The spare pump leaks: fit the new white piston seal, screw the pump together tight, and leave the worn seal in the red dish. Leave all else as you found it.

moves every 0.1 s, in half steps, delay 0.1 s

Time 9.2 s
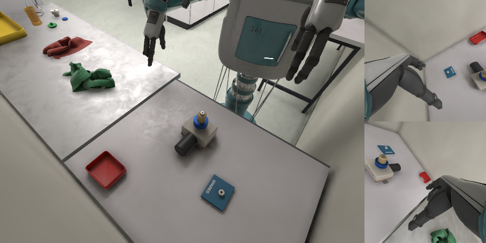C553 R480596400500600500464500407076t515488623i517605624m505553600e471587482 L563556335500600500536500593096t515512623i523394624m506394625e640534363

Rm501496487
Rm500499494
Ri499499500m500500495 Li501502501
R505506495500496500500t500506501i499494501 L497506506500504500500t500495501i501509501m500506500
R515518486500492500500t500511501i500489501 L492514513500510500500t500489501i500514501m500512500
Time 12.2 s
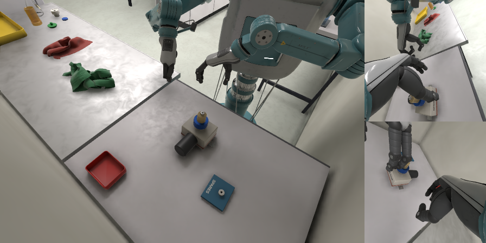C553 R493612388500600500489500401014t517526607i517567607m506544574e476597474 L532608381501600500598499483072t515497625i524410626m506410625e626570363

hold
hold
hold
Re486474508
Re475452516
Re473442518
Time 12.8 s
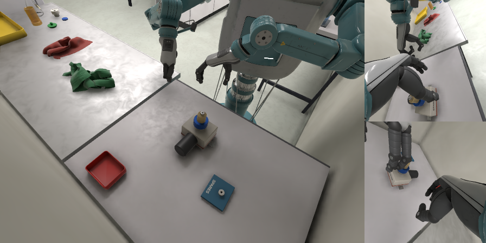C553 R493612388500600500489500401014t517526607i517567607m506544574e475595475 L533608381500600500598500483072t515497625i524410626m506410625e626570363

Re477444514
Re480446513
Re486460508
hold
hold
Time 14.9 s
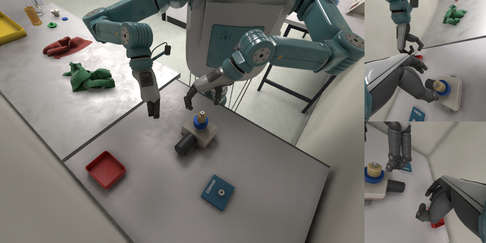C553 R482612346500600500524500403014t517526607i517567607m506544574e429582422 L522608352500600500598500517072t515497625i524410626m506410625e616570368

hold
hold
hold
hold
hold
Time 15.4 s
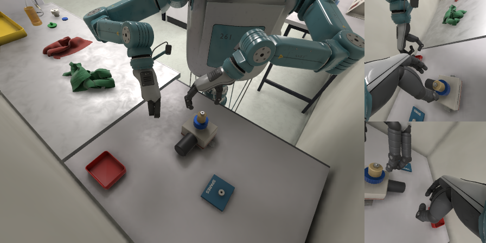C553 R482612346500600500524500403014t517526607i517567607m506544574e429582422 L522608353500600500598500517072t515497625i524410626m506410625e616570368

hold
hold
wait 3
L500520500t500499500i500502500m500501500
L500540498t500495500m500503500
L502560498t500499500i500501500m500502500
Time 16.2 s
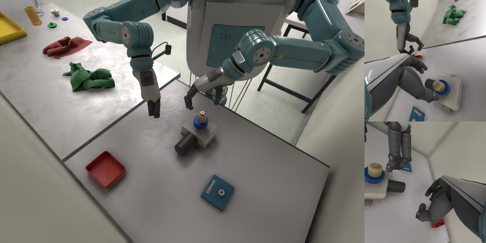C553 R482612346500600500524500403014t517526607i517567607m506544574e429582422 L522610352500600500598500517072t515497625i524410626m506410625e616571368

L501568496t500497500i500504500m501504500
L500570498t500494500m500504500
L500560500t501482499i500508500m500508499
L500550500t500498500i500502500m500501500
L500540500m500499500
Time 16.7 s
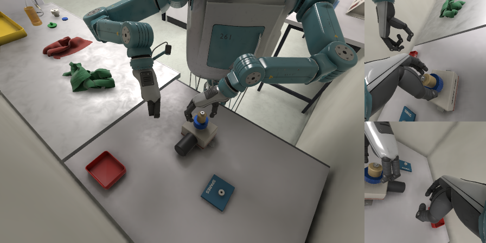C553 R482612346500600500524500403014t517526607i517567607m506544574e429582422 L522626352501600500598499517056t516487625i524416626m506416625e616580370

L500524502t499507500
L500508500t500503500
hold
Lt500498500i500502500m500503500
Lt500496500i500504500m500505500
Lt500496500i500505500
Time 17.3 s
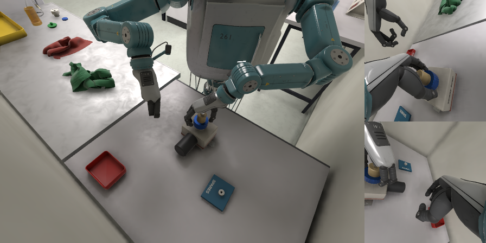C553 R482612346500600500524500403014t517526607i517567607m506544574e429581422 L522631352500600500598500517059t515491625i524416626m506416625e616583371

Lt500496500i500505500m500505500
Lt500496500i500505500m500505500
Lt500496500i500505500m500501500
Lt500493499i500503499m500503499
Lt501477495i499511498m500511497
Lt503462489i498519496m500518495
Lt503459486i498521495m499520493
L498498500500498500500t504458486i498523495m499523493
L498498500500484500500
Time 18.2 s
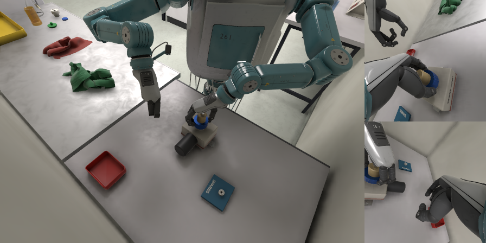C553 R482612346500600500524500403014t517526607i517567607m506544574e429582422 L522632352500600500598500517046t516483624i524423625m506422625e616583371

L498498498500468500500i498523494
L500500498500452500500t505457485e502498500
L500500498500438500500
L500500498500430500500
L501500496500430500500t512457485i495521495
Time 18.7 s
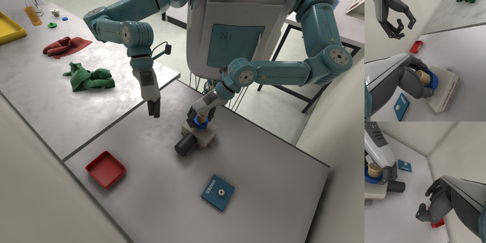C553 R482612346500600500524500403014t517526607i517567607m506544574e429581423 L522632352501600501588499547044t509484624i526425625m506423625e616583371

L503498496500442500500
L500498498498456500500t508467491i496516497m500517495
L498500498500474500500t499488498i500507499m501505499
L496500497t494500499i501501499m501499500
L497500495t495500500i501500500m500498500
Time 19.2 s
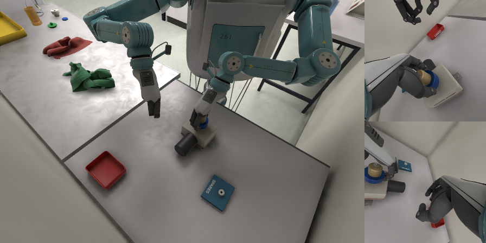C553 R482612346500600500524500403014t517526607i517567607m506544574e429581422 L522631352500600500559499581046t515485625i525424626m506424625e610587373

L495500493t496500500i500498500m500497500
L495500493t498500500i500497500m500497500
L491500492t499502499i500494500m500494500
L466500494t501506499i499490500m500490500
L443500490t503509499i498487500m500486500
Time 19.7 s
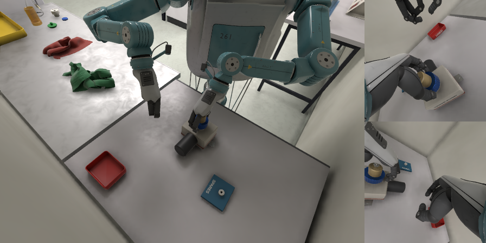C553 R482612346500600500524500403014t517526607i517567607m506544574e429581422 L521631351500600501558499581057t511492624i526421625m506419625e609586373

L435498475t506504500i498491500m500491500
L448500449t504499501m500497500e446478505
L481500432t500495501e475464494
L514500431t496493501e504468489
L545500449t492494500e537484484
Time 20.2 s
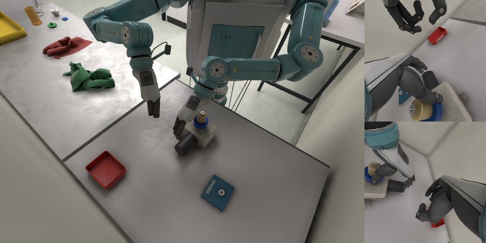C553 R482613346500600500524500403014t517526607i517567607m506544574e429582422 L509631343500600501558499581080t524503624i524409625m506408625e596582374

L565504477
L564506515t487506499
L547506547t490512499
L513504565t496513499
L483502564500502500500t501512499
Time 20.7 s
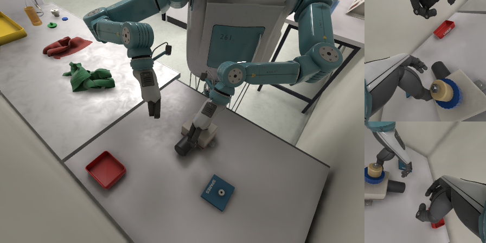C553 R483612346500600500524500403014t517526607i517567607m506544574e429582422 L521631339500600500558500582068t509491624i524409625m506408625e608581371

L453500547t506507500
L437500522t510502501
L435498487t513496502
L449500453t508491502e448482509
L484502436t501489501
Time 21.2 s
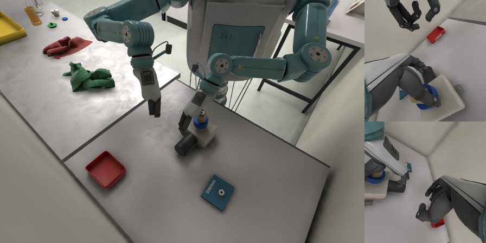C553 R482612347500600500524500403014t517526607i517567607m506544574e429582422 L511631348500600501559499581085t517508623i524409625m506408625e599583373

L519500438t497490501
L548502455t493493500
L564504481t491499500
L564506515t489505500
L547506547t492510499
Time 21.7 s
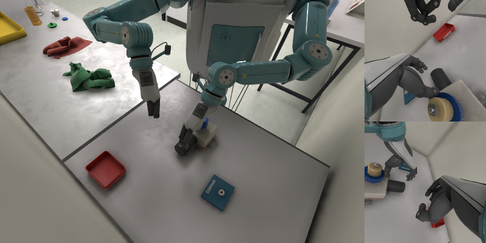C553 R482613346500600500524500403014t517526607i517567607m506544574e429582422 L516631335500600500558500582064t519487625i524409625m506408625e602580372

L513504565t497512499
L483502566t502512499e493504503
L453500549t507508500e461498505
L435498521t511502501e439496510
L434498485t513496502e435492511
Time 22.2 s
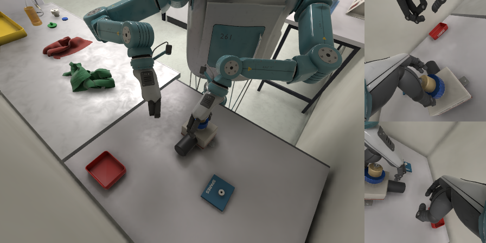C553 R483612346500600500524500403014t517526607i517567607m506544574e429582422 L519632348501600500559499581082t505505622i524409625m506408625e606582371

L449500453t507491501
L486502437t500491501
L519500438t496491501
L548500455t493494501
L564504481t491500500
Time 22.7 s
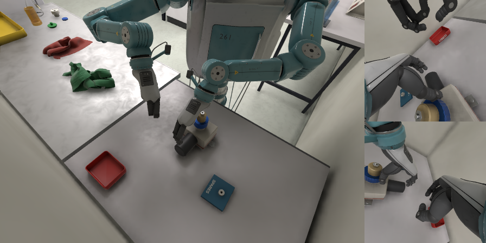C553 R482612346500600500524500403014t517526607i517567607m506544574e429582422 L510631339500600501558499581072t525496625i524409625m506408625e596580373

L564506517t489506499
L546506549t492511499
L513504565t497512499e525506498
L481502564t502511499e491502503
L453500547t507507500e460500507
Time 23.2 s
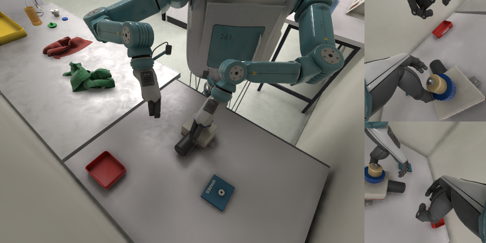C553 R483612346500600500524500403014t517526607i517567607m506544574e429582422 L522631342500600500558500581072t507495624i524409625m506408625e609582371

L437500522t510501501e439498512
L436500485t510495501e437494512
L453502453t504492501e450490510
L488502439t499492500
L519500438t496493500
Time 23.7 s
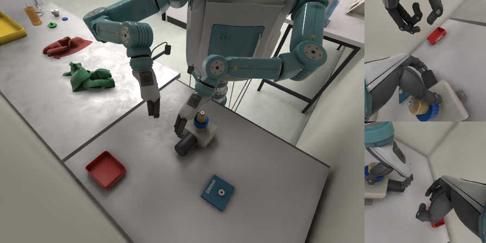C553 R482613346500600500524500403014t517526607i517567607m506544574e429582422 L509631345500600501558499581079t521503624i524409625m506408625e596581373

L548502457t492496500
L564506481t490501500
L564508517t491507500
L545504548t495511500
L515502567t499509500e529506499
